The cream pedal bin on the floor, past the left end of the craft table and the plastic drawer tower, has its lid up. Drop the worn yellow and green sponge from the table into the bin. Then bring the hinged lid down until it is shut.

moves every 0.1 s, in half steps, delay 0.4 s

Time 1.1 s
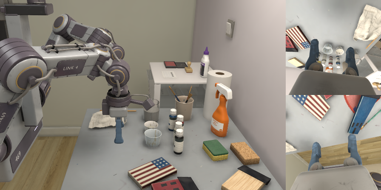C523 R486602415500600500505500400072e441537373 L476605481500600500495500600072e428541511

hold
B504501495
B516502482
B532504466
B545506451
B554507442
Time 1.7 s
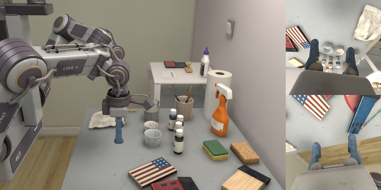C523 R486602415500600500505500400072e441537373 L476605481500600500495500600072e428541511

B557507438
B556506439
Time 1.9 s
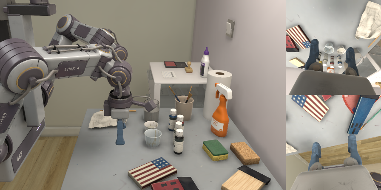C523 R491602412500600500500500400072e445537372 L485605478500600500500500600072e439541511

B549505447
B537504459
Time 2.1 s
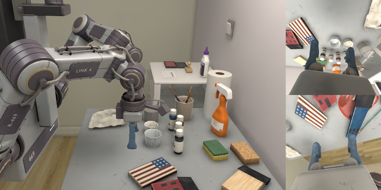C523 R499602407500600500494500400072e448537371 L497605474500600500506500600072e447541510

B522503476
hold
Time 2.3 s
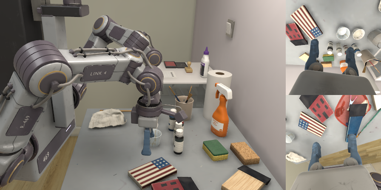C523 R509602400500600500485500401072e455537369 L513605467500600500515500599072e467541507

hold
hold
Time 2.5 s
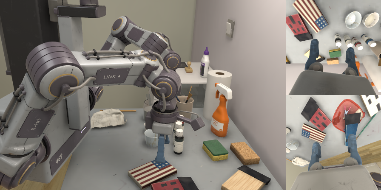C523 R518601393500600500477500403072e462537366 L527605459500600500523500597072e485541502

hold
hold
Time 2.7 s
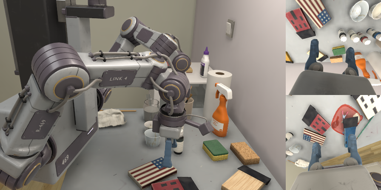C523 R520601390500600500474500403072e465537364 L532605456500600500526500597072e494541499

hold
hold
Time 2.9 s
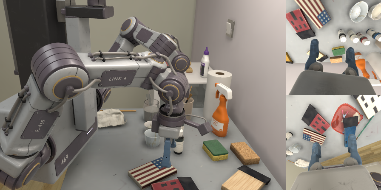C523 R519602390500600500475500403072e464537364 L530605457500600500525500597072e493541499

L506500500500492500500
L512500503500484500500
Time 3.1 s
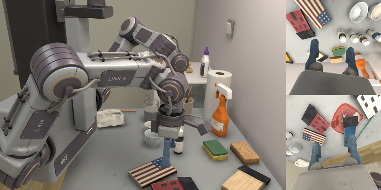C523 R519601390500600500475500403072e464537364 L530605456500600500525500597072e493541500

L522502505500472500500
L529502508500462500500e502496486
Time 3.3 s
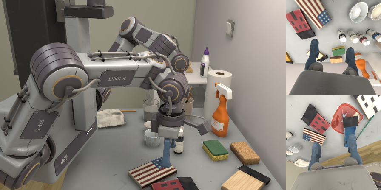C523 R519602390500600500475500403072e464537364 L530605457500600500525500597072e493541499

L534502508500454500500
L537502509500450500500
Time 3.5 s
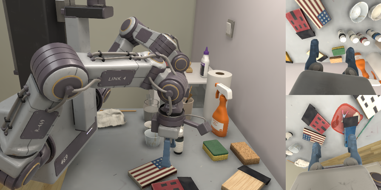C523 R519602390500600500475500403072e464537364 L531605457500600500524500597072e493541499

L537502509500448500500
L539504510501448498500e512502481
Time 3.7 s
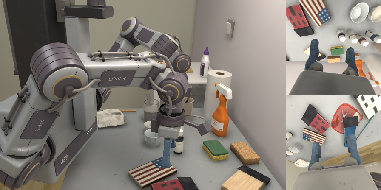C523 R519602390500600500475500403072e464537364 L533605457500600500516500599072e494542499

L539504510501448498500e508498480
L539504510501450498500
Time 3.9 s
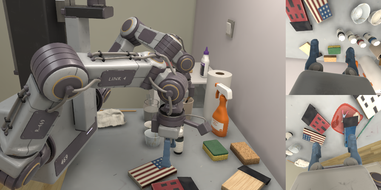C523 R519602390500600500475500403072e464537364 L535605458500600500504500600072e494541498

L539502510500450500500
L539502510500450500500
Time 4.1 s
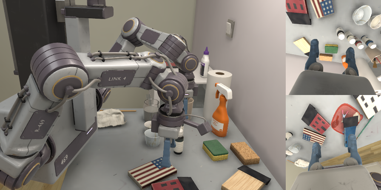C523 R519602390500600500475500403072e464537364 L538605458499600500489500599072e495542496

L537502509500448500500
L537502509501448498500e514506478
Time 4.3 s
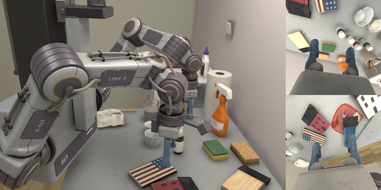C523 R519601390500600500475500403072e464537364 L541606459500600500475500597072e496542495

L537502509501448498500e512506477
L537502509501450498500
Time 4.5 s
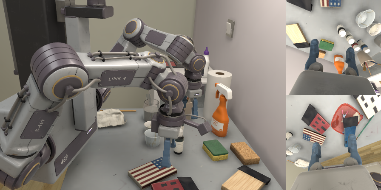C523 R519602390500600500475500403072e464537364 L545606460500600500462500593072e497542493

L537502509500450500500
L537504509500448500500e515508474
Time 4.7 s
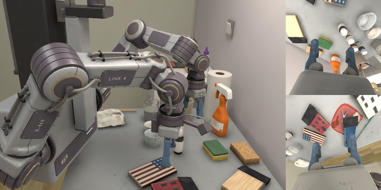C523 R519602390500600500475500403072e464537364 L547606461499600500449500586072e499543491

L537504509500448500500
L536506508501448498500
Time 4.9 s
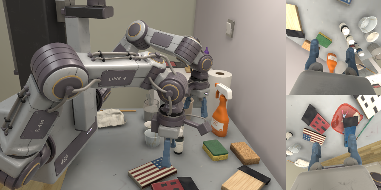C523 R519602390500600500475500403072e464537364 L550606461500600500438500578072e500543489

L536506508501450498500
L534508508501450498500
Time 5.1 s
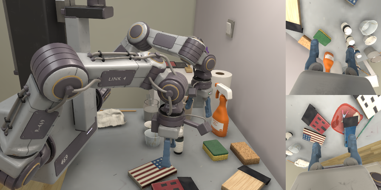C523 R519602390500600500475500403072e464537364 L554606462499600500425500566072e502544486

L532508507500450500500e517514479
L530510506500448500500e517516481
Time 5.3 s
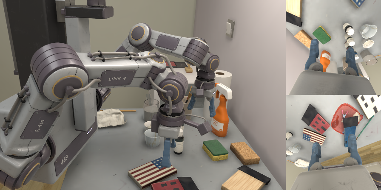C523 R519602390500600500475500403072e464537364 L556607463499600500418499558072e502544485

L529512508501448498500
L527514507501448498500
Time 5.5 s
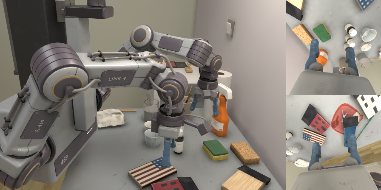C523 R519602390500600500475500403072e464537364 L559607463500600500411500546072e504546483

L527514507501448498500
L526516506500448500500
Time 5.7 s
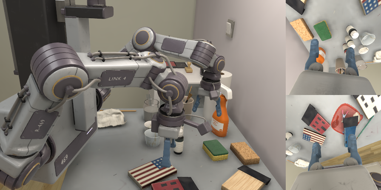C523 R519601390500600500475500403072e464537364 L562608464499600500404499529072e506548481

L524516504500450500500e515520485
L524522506500452500500
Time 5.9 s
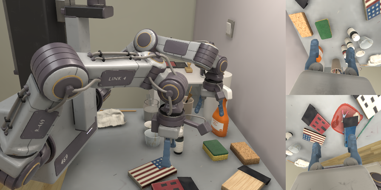C523 R519602390500600500475500403072e464537364 L564609464500600500402500519072e507548480

L534542508500460500500
L541568511501470498500
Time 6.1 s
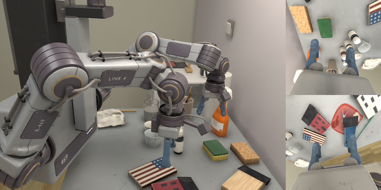C523 R519602390500600500475500403072e464537364 L566610465500600500400500505072e509550479

L540598508
L532616507
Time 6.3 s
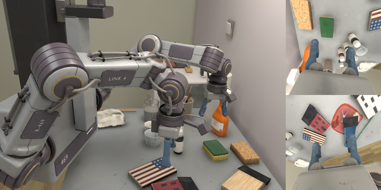C523 R519602390500600500475500403072e464537364 L568612465499600500401500488072e511553477

L517610505
L509590504
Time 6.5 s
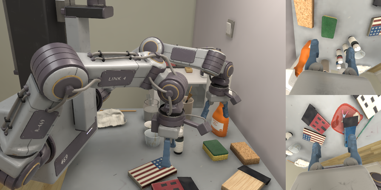C523 R519602390500600500475500403072e464537364 L570615466499600500402499479072e512554476

L504556502498500499500
L502530501
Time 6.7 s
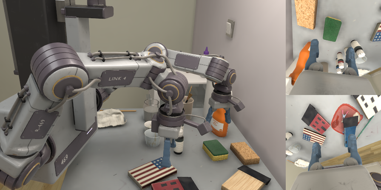C523 R519601390500600500475500403072e464537364 L574622467500600501403500475072e515559476

hold
hold
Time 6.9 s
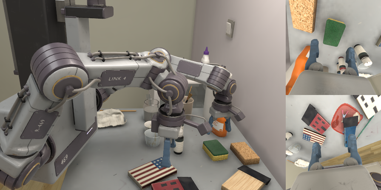C523 R519602390500600500475500403072e464537364 L575633467500600501403500474072e518566478

hold
hold
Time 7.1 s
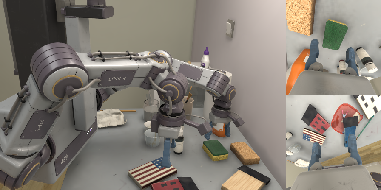C523 R519602390500600500475500403072e464537364 L575636467500600500403500474072e519567479

L500516500
L498534499
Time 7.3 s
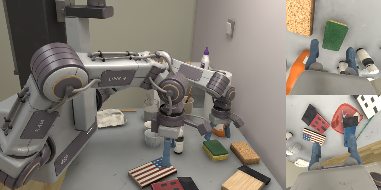C523 R519602390500600500475500403072e464537364 L575636467500600500403500474072e519567479

L498548499
L498550499
L500550500
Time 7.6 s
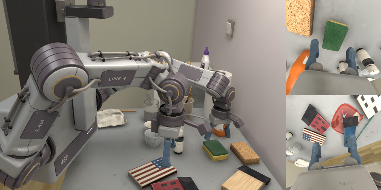C523 R519602390500600500475500403072e464537364 L575637467500600500403500474072e519567480

L500546500
L500544500
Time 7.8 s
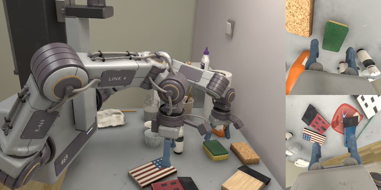C523 R519602390500600500475500403072e464537364 L575639467500600500403500474072e520568480

L500538500
L500528500
